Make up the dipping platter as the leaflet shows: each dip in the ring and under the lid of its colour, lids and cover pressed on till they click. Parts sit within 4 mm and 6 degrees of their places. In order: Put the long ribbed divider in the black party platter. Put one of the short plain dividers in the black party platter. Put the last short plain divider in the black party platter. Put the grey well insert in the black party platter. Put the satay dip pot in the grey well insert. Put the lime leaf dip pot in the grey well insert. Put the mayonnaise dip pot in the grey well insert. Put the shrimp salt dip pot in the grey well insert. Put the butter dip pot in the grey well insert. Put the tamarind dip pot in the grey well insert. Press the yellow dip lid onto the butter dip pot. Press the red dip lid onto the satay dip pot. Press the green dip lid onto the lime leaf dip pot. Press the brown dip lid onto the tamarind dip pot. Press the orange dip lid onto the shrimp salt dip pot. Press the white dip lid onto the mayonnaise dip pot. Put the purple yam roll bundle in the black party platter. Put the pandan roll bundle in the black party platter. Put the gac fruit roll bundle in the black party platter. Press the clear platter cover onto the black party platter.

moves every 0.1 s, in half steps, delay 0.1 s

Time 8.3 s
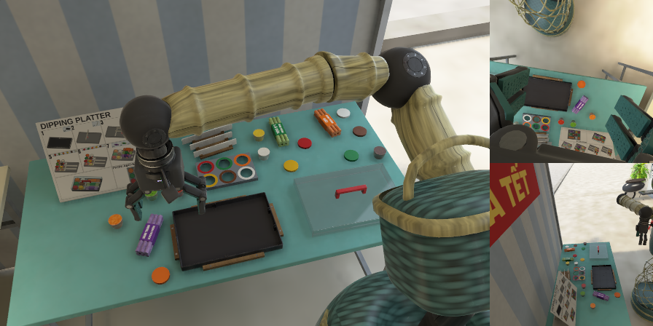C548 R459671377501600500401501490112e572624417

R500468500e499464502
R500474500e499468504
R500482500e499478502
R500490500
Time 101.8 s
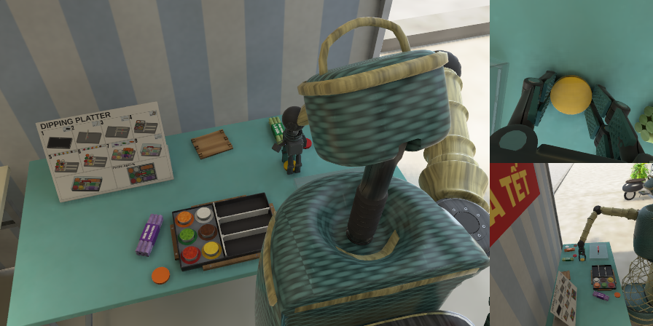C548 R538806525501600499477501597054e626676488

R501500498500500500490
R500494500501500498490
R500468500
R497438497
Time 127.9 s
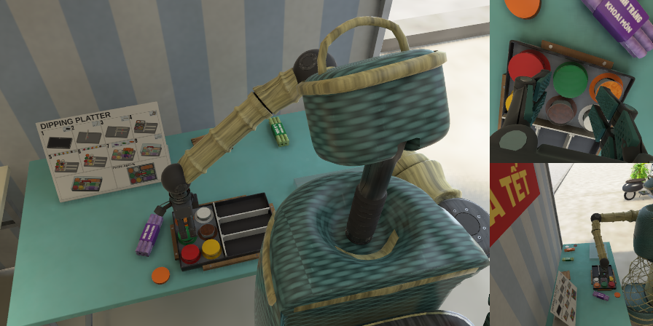C548 R448786447500600501477499597077e544664479

R600466574
R605486578
R603496577
R605500578
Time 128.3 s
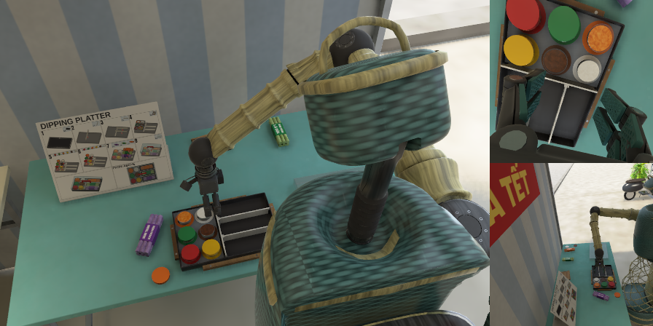C548 R471777465500600500477499597080e574655487

R606500579
R606500579
R606500579
R605500578
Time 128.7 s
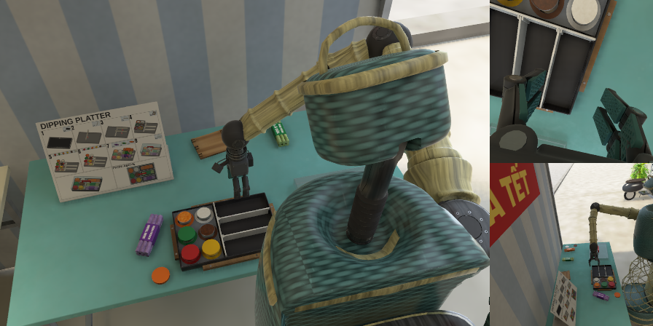C548 R491777480500600500477500597080e592654488

R602500575
R603498577
R605500578
R603500577
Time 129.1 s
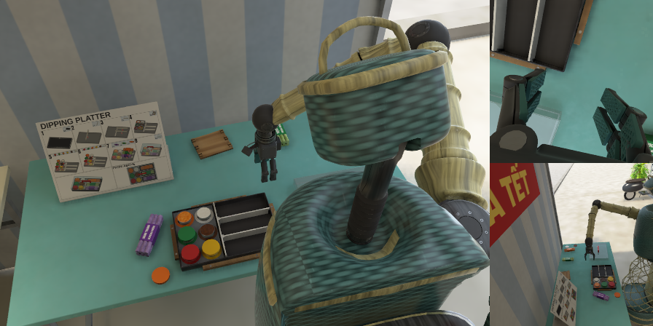C548 R517777499500600500477500597080e620653486

R603500577
R603498577
R603498577
R605500576501500498500
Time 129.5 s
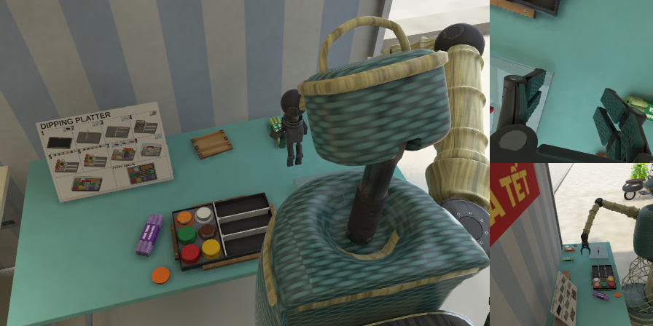C548 R540777516500600500477500597080e638655482

R603500575
R605500578
R605500578e556520479
R601500577e549520481
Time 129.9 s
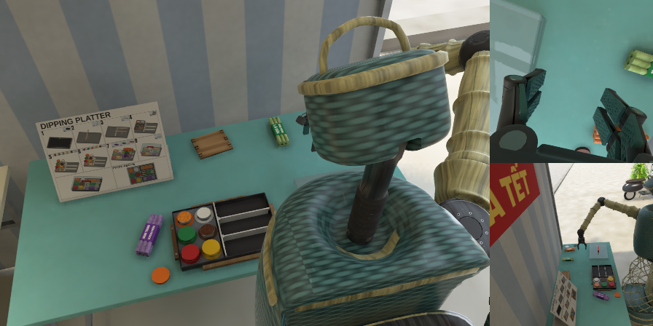C548 R560777531500600500477500597080e649657478

R603500577e541522484
R601498577
R601500577
R603506577
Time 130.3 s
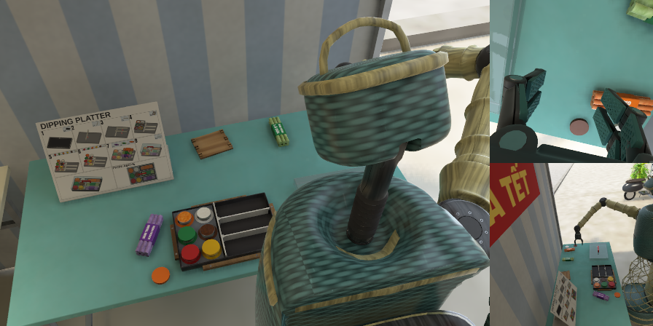C548 R586777550500600499477501597080e660663473

R600520574
R593542569
R576564558
R546570536
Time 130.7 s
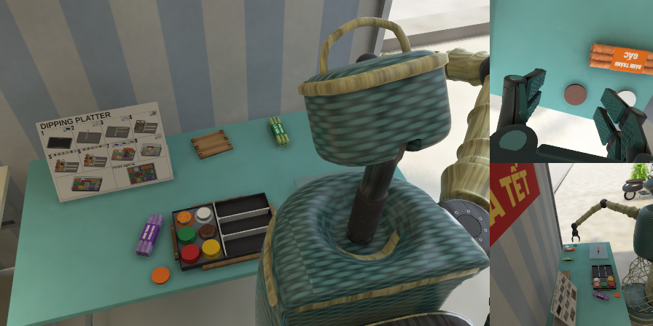C548 R605782564500600499477501597080e662669473

R516564513
R501536503
R496510499
hold
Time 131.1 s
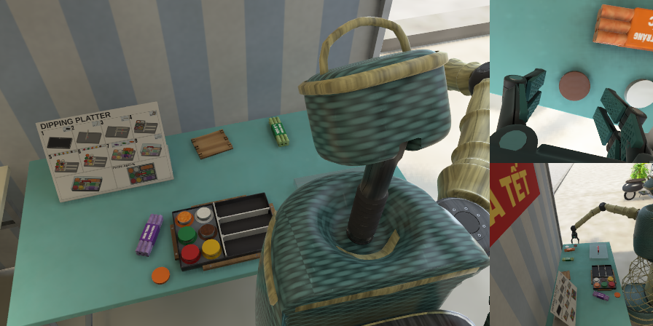C548 R612794569500600499477501597080e659677476

hold
hold
hold
R496498499
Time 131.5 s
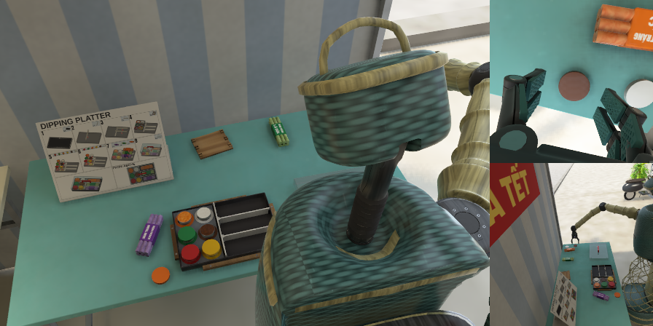C548 R612795569500600500477500597080e659677475

R495498496
hold
hold
hold
R500520504
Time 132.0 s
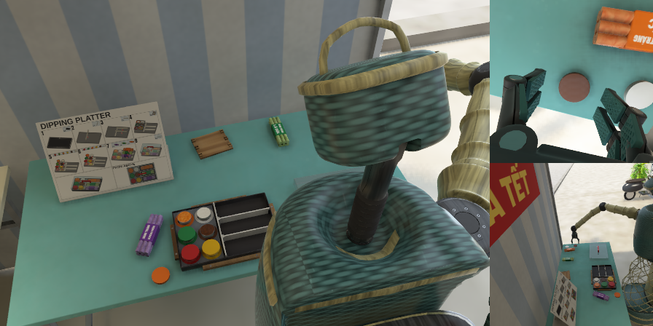C548 R611795568500600500477500597080e659677475

R503542510
R503550510
R502542507
R501526503
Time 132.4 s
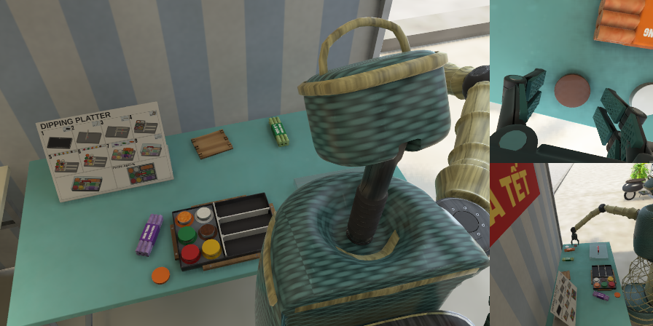C548 R612803570500600499477501597080e655683477

R500510500501500498460
R500502500501500498460
R498500499500500500460
R499500497500500500460
